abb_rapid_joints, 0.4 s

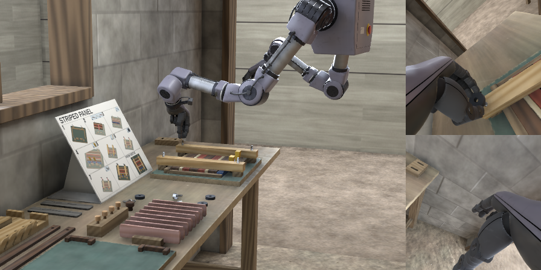R joints 6 20 122 17 -90 10, 480 -339 237, 0 0 -100, 100 0 0, 96, tips 15 -12 123, 26 105 124, 5 106 125, -16 106 122, -40 102 103. L joints 29 7 73 44 -95 -76, 552 223 110, 0 -1 -100, -17 98 -1, 24, tips 15 -24 124, 22 -63 125, 5 -63 125, -12 -43 56, -28 -41 51. Torso joints 582. Base. Camera -630 2303 597, 46 -87 -20, -88 -47 1
T_ROB_R: MoveAbsJ [6.0,19.9,122.2,17.0,-89.6,10.5], vmax, fine, tool0;
T_ROB_R: g_MoveTo 96.0;
T_ROB_R: Set_thumb [15.0,-12.1,123.1];
T_ROB_R: Set_index [25.9,105.5,124.4];
T_ROB_R: Set_middle [5.0,106.3,125.3];
T_ROB_R: Set_ring [-16.1,106.2,121.7];
T_ROB_R: Set_little [-39.7,102.0,103.2];
T_ROB_L: MoveAbsJ [29.3,7.1,73.4,43.7,-95.4,-75.9], vmax, fine, tool0;
T_ROB_L: g_MoveTo 23.6;
T_ROB_L: Set_thumb [14.5,-24.5,124.1];
T_ROB_L: Set_index [21.9,-63.2,125.2];
T_ROB_L: Set_middle [5.0,-62.9,124.7];
T_ROB_L: Set_ring [-11.8,-42.6,55.7];
T_ROB_L: Set_little [-27.8,-40.5,50.7];
Set_torso [582.2];
Set_base [0.0,0.0,0.0];

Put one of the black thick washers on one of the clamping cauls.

T_ROB_R: Set_thumb [15.0,-12.0,123.1];
T_ROB_R: Set_index [25.9,105.4,124.4];
T_ROB_R: Set_ring [-16.1,106.2,121.8];
T_ROB_L: MoveAbsJ [28.8,6.9,72.2,43.5,-94.0,-77.0], vmax, fine, tool0;
T_ROB_L: g_MoveTo 8.5;
T_ROB_L: Set_thumb [16.4,-39.7,120.2];
T_ROB_L: Set_index [20.9,-54.0,122.3];
T_ROB_L: Set_middle [5.0,-57.5,122.6];
T_ROB_L: Set_ring [-11.5,-41.8,56.3];
T_ROB_L: Set_little [-27.6,-40.6,50.6];
Set_base [-0.1,0.0,0.0];
